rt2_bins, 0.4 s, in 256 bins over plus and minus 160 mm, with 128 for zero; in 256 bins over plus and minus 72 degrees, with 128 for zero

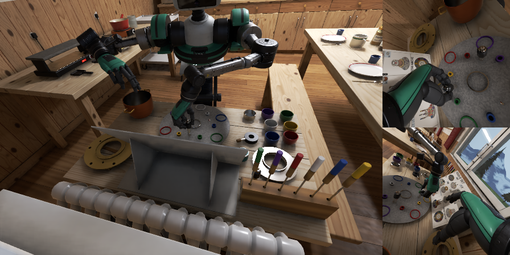R 545 -250 944, 14 21 -97, 55 79 25, 96, tips 15 -12 123, 23 106 124, 6 106 125, -10 40 67, -21 39 60. L 578 -27 787, -3 30 -95, -12 94 30, 20, tips 15 -29 124, 23 -64 125, 6 -64 125, -10 -43 56, -22 -42 51. Base. Camera 1123 77 1261, -73 -12 -67, -10 99 -7

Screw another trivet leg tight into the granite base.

0 128 128 128 128 128 128 0 128 128 128 128 128 128 128 128 128 128 128 128 128 128 128 127 128 128 129 128 45 242 128 127 128 128 128 128 129 127 128 128 128 128 128 128 128 128 128 128
